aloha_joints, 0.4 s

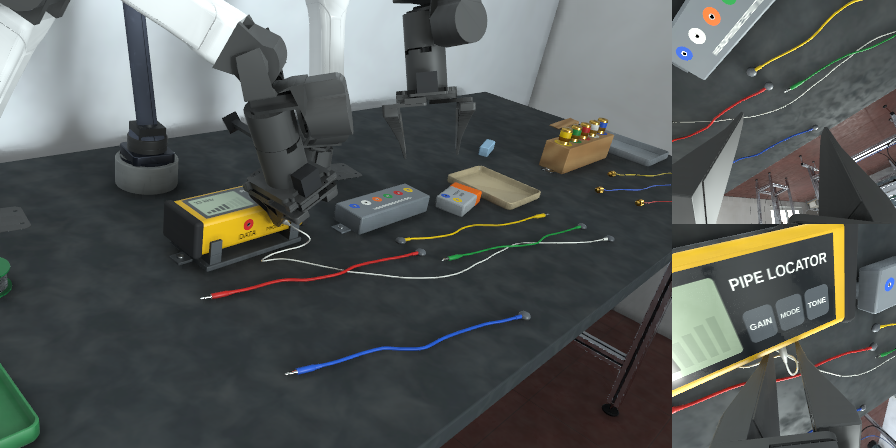R joints 50 28 87 47 74 45, 281 82 62, -2 41 -91, -12 90 41, 23. L joints 5 -15 112 63 93 -41, 320 314 151, 35 2 -94, 66 70 27, 75. Camera 915 -373 448, -67 59 -45, 59 79 15
[0.095, -0.255, 1.949, 1.091, 1.628, -0.708, 1.00, 0.869, 0.492, 1.513, 0.819, 1.287, 0.787, 0.30]

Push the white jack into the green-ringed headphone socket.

[0.095, -0.255, 1.949, 1.091, 1.628, -0.708, 1.00, 0.862, 0.482, 1.491, 0.847, 1.287, 0.783, 0.44]
